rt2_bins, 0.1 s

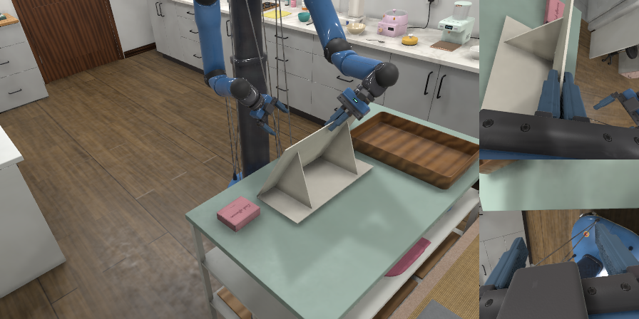R 380 -51 137, 2 64 -77, 43 -70 -57, 94. L 667 13 256, -7 -76 -65, -81 -34 48, 7. Base. Camera 1601 -538 897, -79 20 -58, 30 95 -8

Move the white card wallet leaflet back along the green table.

0 128 128 128 128 128 128 0 131 129 126 128 128 128 254 128 128 128
